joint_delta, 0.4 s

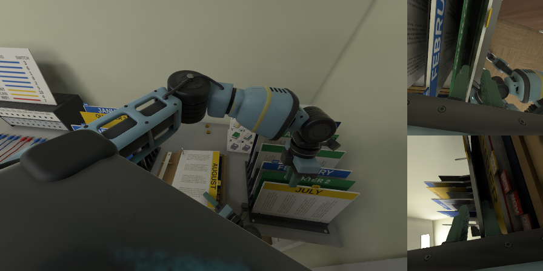R joints 11 1 -41 82 94 -31 -13, 324 153 64, 30 95 -11, 6 -13 -99, 22. L joints 103 0 -101 74 105 -73 3, 443 -91 246, -12 -17 -98, -91 -37 18, 21. Torso joints 503. Base. Head 30 45. Camera 103 41 681, 61 35 -71, 50 -87 0

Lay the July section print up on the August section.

R500500500501500500499499 L464480469481479539498500 B500500500
